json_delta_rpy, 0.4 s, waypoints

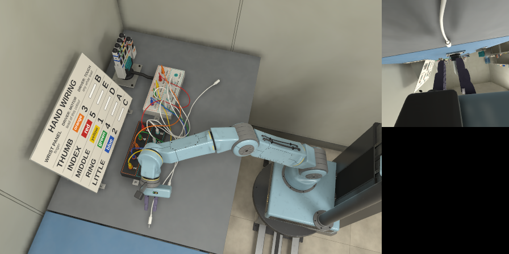R 665 359 57, -8 77 -64, -99 -10 0, 19. Base. Camera 468 594 1296, 9 -43 -90, -97 -23 1

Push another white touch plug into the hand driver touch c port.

{"arm": {"position": {"x": -4.6, "y": 26.0, "z": -26.4}, "rotation": {"roll": 0.0, "pitch": 0.0, "yaw": 0.5}}}
